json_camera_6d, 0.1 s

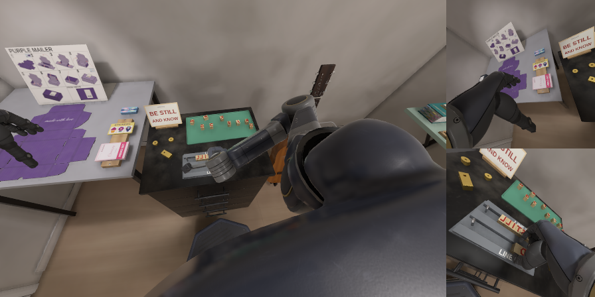R -38 71 649, 0 55 84, -14 -83 54, 17, tips 15 26 124, 15 70 125, 7 44 66, -10 41 59, -22 41 54. L -470 -9 368, 0 54 84, 51 72 -47, 96, tips 15 12 123, 21 -106 124, 4 -106 125, -13 -107 122, -28 -104 102. Base. Head -31 57. Camera 1447, 0 -54 -84
{"right": {"position": [-0.038, 0.071, 0.649], "rotation": [-0.990, 0.116, -0.078, -0.140, -0.829, 0.541], "gripper": 0.017, "thumb": [0.015, 0.026, 0.124], "index": [0.015, 0.070, 0.125], "middle": [0.007, 0.044, 0.066], "ring": [-0.010, 0.041, 0.059], "little": [-0.022, 0.041, 0.054]}, "left": {"position": [-0.470, -0.009, 0.368], "rotation": [0.861, -0.427, 0.276, 0.509, 0.723, -0.468], "gripper": 0.096, "thumb": [0.015, 0.012, 0.123], "index": [0.021, -0.106, 0.124], "middle": [0.004, -0.106, 0.125], "ring": [-0.013, -0.107, 0.122], "little": [-0.028, -0.104, 0.102]}, "base": [0.000, 0.000, 0.000], "head": [-0.534, 0.996]}

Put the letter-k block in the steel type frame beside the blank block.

{"right": {"position": [-0.037, 0.047, 0.637], "rotation": [-0.990, 0.116, -0.078, -0.140, -0.830, 0.540], "gripper": 0.017, "thumb": [0.015, 0.025, 0.124], "index": [0.015, 0.069, 0.125], "middle": [0.007, 0.043, 0.071], "ring": [-0.010, 0.040, 0.062], "little": [-0.022, 0.041, 0.056]}, "left": {"position": [-0.470, -0.009, 0.368], "rotation": [0.861, -0.427, 0.278, 0.509, 0.722, -0.468], "gripper": 0.096, "thumb": [0.015, 0.012, 0.123], "index": [0.021, -0.106, 0.124], "middle": [0.004, -0.106, 0.125], "ring": [-0.013, -0.107, 0.122], "little": [-0.028, -0.104, 0.102]}, "base": [0.000, 0.000, 0.000], "head": [-0.533, 0.996]}
